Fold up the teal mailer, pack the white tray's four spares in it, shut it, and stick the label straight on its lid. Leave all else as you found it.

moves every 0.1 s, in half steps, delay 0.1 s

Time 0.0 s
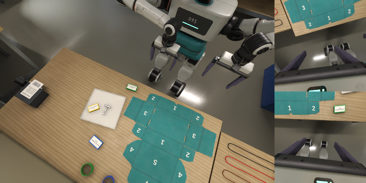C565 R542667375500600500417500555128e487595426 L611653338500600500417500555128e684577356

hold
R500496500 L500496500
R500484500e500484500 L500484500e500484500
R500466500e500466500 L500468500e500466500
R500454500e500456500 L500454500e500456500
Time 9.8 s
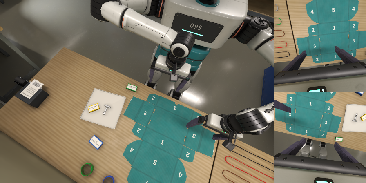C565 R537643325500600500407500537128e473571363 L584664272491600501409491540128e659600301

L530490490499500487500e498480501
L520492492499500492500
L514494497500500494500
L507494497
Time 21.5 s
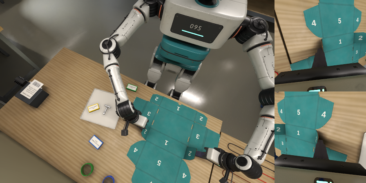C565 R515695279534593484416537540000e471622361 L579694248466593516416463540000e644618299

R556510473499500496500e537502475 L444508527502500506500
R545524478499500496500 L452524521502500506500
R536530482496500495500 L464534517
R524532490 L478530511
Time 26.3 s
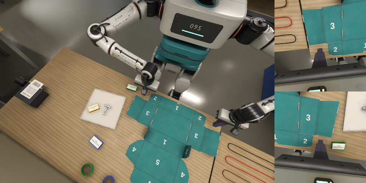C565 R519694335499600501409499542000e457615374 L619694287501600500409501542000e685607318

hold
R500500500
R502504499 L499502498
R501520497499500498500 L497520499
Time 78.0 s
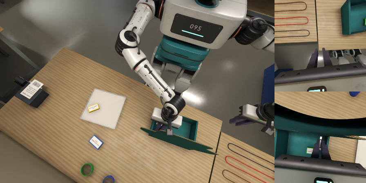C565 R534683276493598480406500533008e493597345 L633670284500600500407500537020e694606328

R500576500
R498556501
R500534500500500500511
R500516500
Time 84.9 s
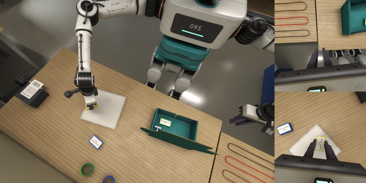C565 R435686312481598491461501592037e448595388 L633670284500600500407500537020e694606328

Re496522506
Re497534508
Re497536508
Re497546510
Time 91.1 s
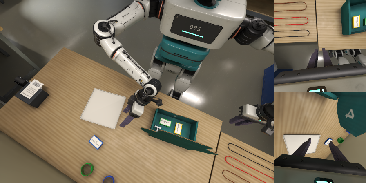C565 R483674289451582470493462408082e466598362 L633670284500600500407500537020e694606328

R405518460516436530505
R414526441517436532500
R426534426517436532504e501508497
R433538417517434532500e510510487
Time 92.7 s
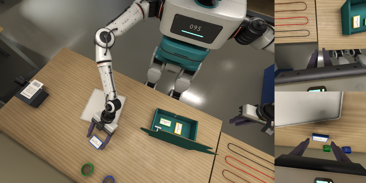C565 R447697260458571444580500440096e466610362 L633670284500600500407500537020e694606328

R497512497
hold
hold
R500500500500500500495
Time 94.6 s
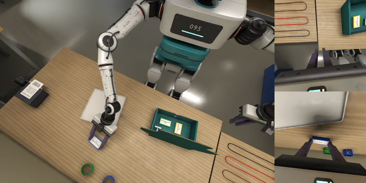C565 R446700259458571443580500440070e468613361 L633670284500600500407500537020e694606328

R500494500
R500472500
R499448498500500500505
R498438501
R500442500e488458509
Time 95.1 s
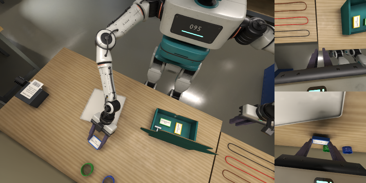C565 R446694259458571443580500440070e466609362 L633670284500600500407500537020e694606328

R500464500
hold
hold
hold
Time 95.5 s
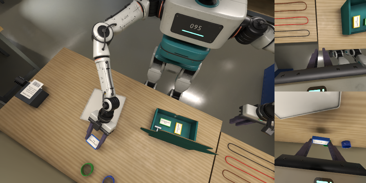C565 R446686259458571444580500440070e464603363 L633670284500600500407500537020e694605328

R546492523500496500500
R592482547500492500500
R606476557498492501500
R608478556500492500500
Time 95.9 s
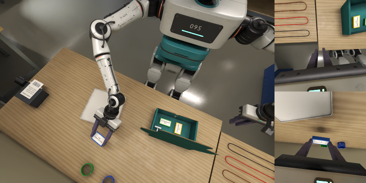C565 R456684264460571442582500443070e462600366 L633670284500600500407500537020e694605328

R608478554502490499500
R608478554502490499500e502480499
R607480552500492500500e511478489
R608482545500492500500
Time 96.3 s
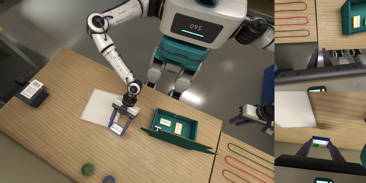C565 R479679277464571439586500449070e460596368 L633670284500600500407500537020e694605328

R612484527500490500500
R613488507500490500500
R614494485500490500500
R615498470500490500500
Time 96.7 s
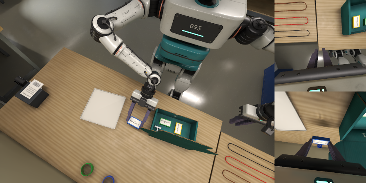C565 R504676283468570437589500455070e468595360 L633670284500600500407500537020e694606328

R616498461500490500500e585510443
R617498458500490500500e586506451
R617498458499490498500
R615498459499490498500
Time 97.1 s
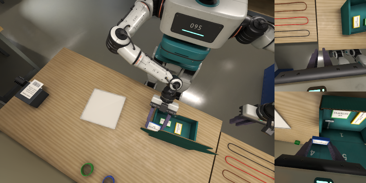C565 R529676275472571435592500461070e486597348 L633670284500600500407501537020e694605328

R603506461500490500500
R587522470500492500500
R553546481
R520568492497498499500
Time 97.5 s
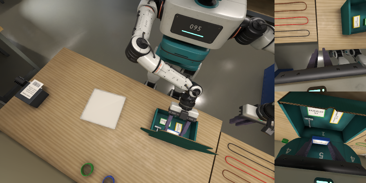C565 R552678267476571434594500467070e505602342 L633670284500600500407500537020e694606328

R503580497
R497580499
R500562500e514532503
R501538502500500500511
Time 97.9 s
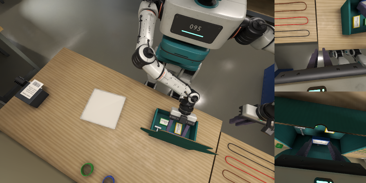C565 R555694266477570433595500468070e510613342 L633670284500600500407500537020e694606328

R498516501
hold
R500500500
hold
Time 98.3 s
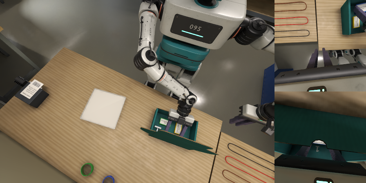C565 R555699266477570433595500468071e512615342 L633670284500600500407500537020e694606328

hold
R500492500
R500452500
R496412501
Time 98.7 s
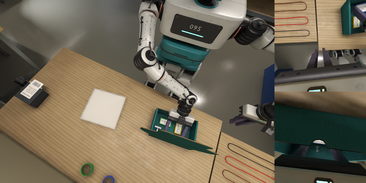C565 R555698266477570433595500468081e512615342 L633670284500600500407500537020e694606328

R488402509500508496500
R478418520499520487495 L493500503
R459450538497542477500 L461500515
R440478556496562467500e459496510 L427498529
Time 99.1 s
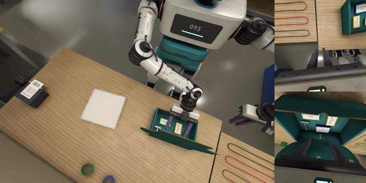C565 R552679268476571434592495461081e505604342 L632670284500600500407500537020e694606327

R431492564495572461495e449508514 L411498535
R431494564495574461500e445514518 L407500537
R434496567498572462495e443516520 L409500536
R434492567497572460500e438516527 L416496533
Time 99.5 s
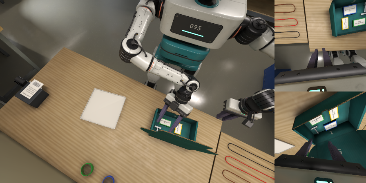C565 R539676281466577446557472423071e494605345 L614670292501600500407501537020e684609317

R434494567495572461495 L449500522501500502500
R434494567496574463500
R438496567498572462495
R440494567498572462500
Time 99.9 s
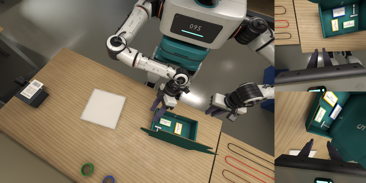C565 R524673296466586462499460408061e479609352 L603670296500600500407500537020e676611311

R438494567497574465495
R441496568498574468500
R444498570500576472495e449508557 L500500500
R446498569503578475500e451486556
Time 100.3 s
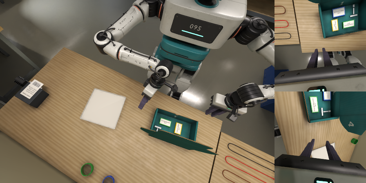C565 R511672311475594477441466427051e464614365 L603670296500600500407500537020e676611311

R446496569504578477495e452484562
R446496569504578477500e453498572
R447498568504578477495e456504580
R449496567504578477500e459500587
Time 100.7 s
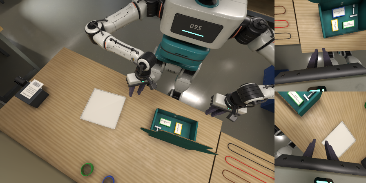C565 R499671326483598491405482474041e453613380 L603670296500600500407500537020e676611311

R449496567504578477495e462496599
R452496562505572479500
R472498537504544488495
R492500512
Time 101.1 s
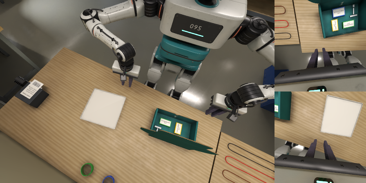C565 R488670341498600499405499531031e444612401 L603670296500600500407500537020e676611311

R500500500500502500495
R499500498500500500500
R502496493500494500500 L498494494500506500503
R515476457497468499500 L489470466499534503500
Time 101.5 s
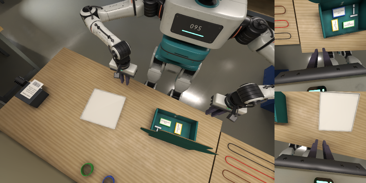C565 R487670342500600499407501537021e444612404 L603670296500600500407500537020e676611311

R529456415497442497504 L481444435498564505506
R535448398495432498500 L475432422497578508500
R537448397495430498507 L475434420497580508510
R536446400492430497500 L475438420497580508500
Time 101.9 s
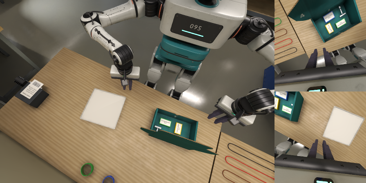C565 R492662327503600498400503502021e448611389 L599660284496600500429497571026e672608308

R536448400492430497500 L473446416497580508503
R537454397492430497503e554470418 L474456412497580508500
R539458397492430497505e560462423 L471462406497578508503
R539464397492430497500e570468423 L471468404494578507500
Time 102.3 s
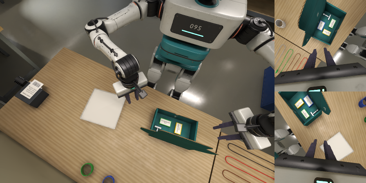C565 R500651305508600496413505450031e459605370 L593647266490599503482495598033e661604302

R537472399492432497503e581472427 L474476412494574507500e456484487
R534478407493440498500 L483486442495546504500e446474489
R531480417491448499500 L495496476497516499500e472486494
R526486430491456499500
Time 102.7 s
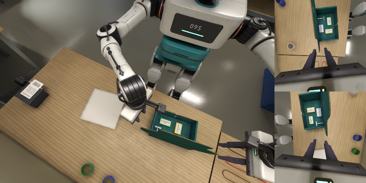C565 R508644283512599498449505414036e477598353 L588642249487599507531498595036e645598297

R514492458496474500500
R502496484 L500498500498500501500
R497502497
R497502499498500501500
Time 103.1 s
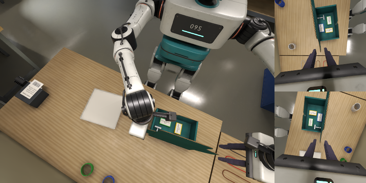C565 R512642274514599498468503405036e490594347 L588642248487599506532499595036e645598297

hold
hold
R504524499498500501500 L500524500
R507546497498500501496 L500548500500498500496
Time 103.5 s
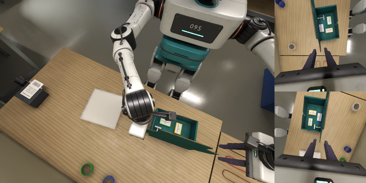C565 R512642274514599498468502405036e489594347 L588642248487599505532499595036e645598297

R509552496 L497554499
R507544497500500500494 L496546501500500500494
R506538498 L494540502
R506536498499500498494 L496536501500500500494
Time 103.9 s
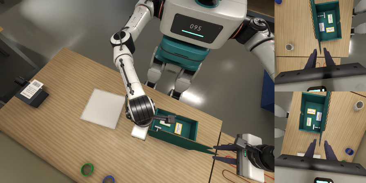C565 R514652273513599497468501405030e488600347 L588652248487599505532499595030e647603297

R504522499 L498522501
R500506500500502500494 L501508502500500500494
hold
R500498500498500501494 L500498500500500500494
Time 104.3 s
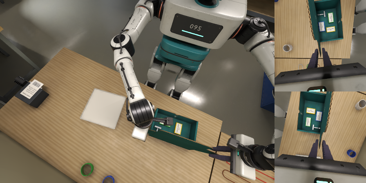C565 R515657273514599497468501405018e488603347 L587657249487599506532499595018e647606298

hold
R498502501500500500496 L497498499500500500496
R500500500
R500500500500500500497 L500500500500500500497
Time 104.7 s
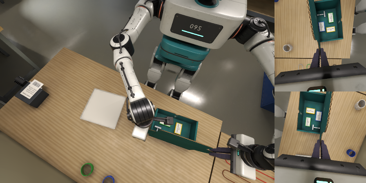C565 R514657273514599496468501405005e487603347 L587657248487599506532499595006e647606297

hold
R500500500500502500500 L500500500500498500500
R496500501500516500500 L497500503500484500500
R493500503500532500500 L491500506500468500500
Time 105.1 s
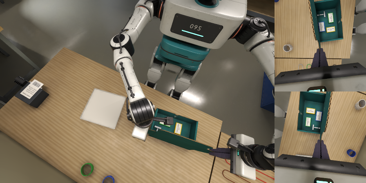C565 R515657273514599496467501405002e487603347 L587657249487599505531499595002e647606297

R489500504498550501504e471502514 L481500507500450500500
R487500505498566501500e466498518 L473500508498434501500
R486500501498576501500e472504515 L463502510498424501500e498500501
R484500498496582500500e480508510 L454502509496420501500
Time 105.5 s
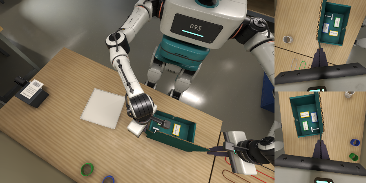C565 R512657274511599491436500423002e482603350 L583657250486599500496500600002e648607298

R487502494496582500500e484506513 L449502507497418503500
R491502493493582498500 L447504508495418504500
R500504494491580499500 L451504511494420507500
R507504495490576497500 L458506512494424507500
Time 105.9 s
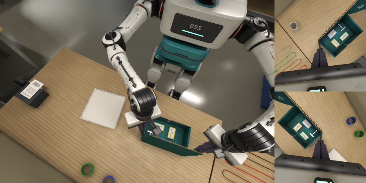C565 R509657273502598483403498474002e478605352 L573657252488599488439502579002e644607297

R514504497490568497500 L467506513495432509500
R516506498490560497500 L475506514493442509500
R518510508480544499500 L488512518485458512500
R516516519474528504500e466518524 L499518524475472514500
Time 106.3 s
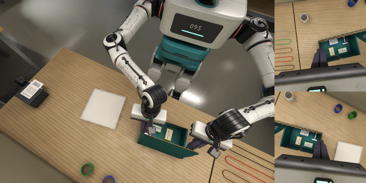C565 R512658272493597476403499526002e479607352 L565658255492597477407501538002e639609297

R513520527468514506500 L507522528471486514500e549520511
R509524529467504509500 L508524527468496513500
R507526528468498511500 L512526525468500511500
R506528526470498512500 L512528525467502509500
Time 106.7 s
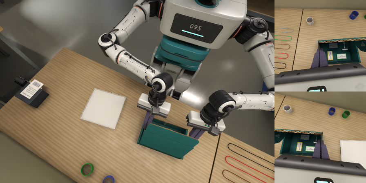C565 R515662277484588455407502538002e471612358 L565662260486588455404498526002e649614299

R505530524469496514500 L513530521466504507500
R503532523469494514500 L511530517468506506500
R503528518473494513500 L508528514472506505500
R503526512478498511500 L506524510474502506500
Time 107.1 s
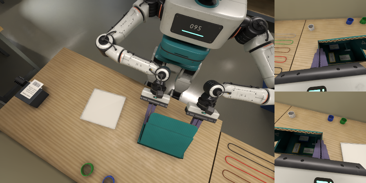C565 R516668283477571434406501534002e466619365 L568669265478572434405499530002e658621303

R501520508483500507500e500518506 L505518507481500506500
R502514506487500505500 L502514506489500504522
R501508502 L501506502494500502500
hold
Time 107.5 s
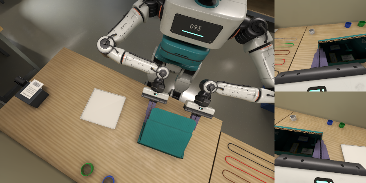C565 R517673285474559423405500532002e466624367 L569673267474559424405500532002e660627306

L500500500
hold
hold
L501496504
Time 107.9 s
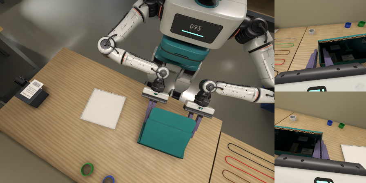C565 R517673285474558423405500532002e466625367 L569673268474559423405500532024e660628306

L509482522e504488499
L519470538501502502500
L529476525504516511500
L536490505509532522500
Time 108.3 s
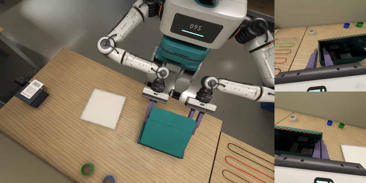C565 R517673285474558423405500532002e466624367 L571669272473559424405499533024e662626307

L540494497511540528500
L530492501521536531500
L522488502531530531503
L514484499535520529500e543450543
